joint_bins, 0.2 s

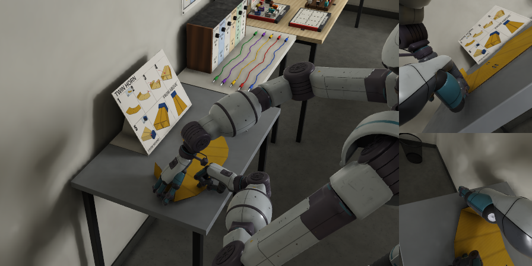R joints 89 11 -96 75 66 -54 21, 717 170 20, -14 -18 -97, 63 74 -23, 0, tips 84 118 98, 33 101 130, 7 109 138. L joints 54 35 -80 107 -35 -81 88, 683 86 15, 61 21 -77, -78 -4 -62, 0, tips 30 -54 100, 25 -62 154, 8 -54 93. Torso joints 521. Base. Camera -118 1221 1306, 47 -65 -60, -81 -59 1

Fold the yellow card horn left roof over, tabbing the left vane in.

130 131 130 133 128 125 129 0 128 128 128 128 128 128 128 127 128 128 128 128 128 128 128 128 0 128 128 128 128 128 128 128 128 128 128 128 128 128
